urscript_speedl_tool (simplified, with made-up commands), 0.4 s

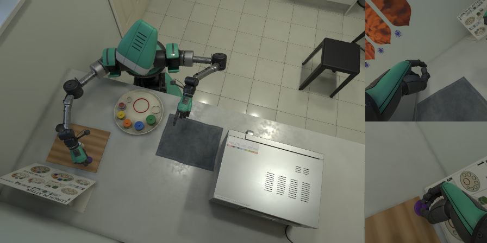R -579 1426 310, -1 100 -2, 40 -1 -92, 7, tips 16 36 123, 24 58 125, 6 58 125, -9 40 59, -21 40 54. L -21 1284 521, -14 88 -45, 26 47 85, 0, tips 33 -78 95, 29 -110 121, 5 -40 64, -10 -38 59, -22 -38 54. Base. Camera 1522, 0 93 36, 100 0 0

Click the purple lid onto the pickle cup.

right: speedl(in_tool([0.136, -0.123, -0.019, -0.01, 0.00, -0.68]), a=5)
right: rq_move(255)
right: set_thumb([-0.001, 0.003, -0.001])
right: set_index([0.000, 0.000, 0.000])
right: set_middle([0.000, 0.000, 0.000])
right: set_ring([-0.001, 0.003, -0.005])
right: set_little([-0.001, 0.003, -0.006])
left: speedl(in_tool([0.000, 0.000, 0.000, 0.00, 0.00, 0.00]), a=5)
left: rq_move(255)
left: set_thumb([0.000, 0.000, 0.000])
left: set_index([0.000, 0.000, 0.000])
left: set_middle([0.000, 0.000, 0.000])
left: set_ring([0.000, 0.000, 0.000])
left: set_little([0.000, 0.000, 0.000])
set_base([0.000, 0.000, 0.000])
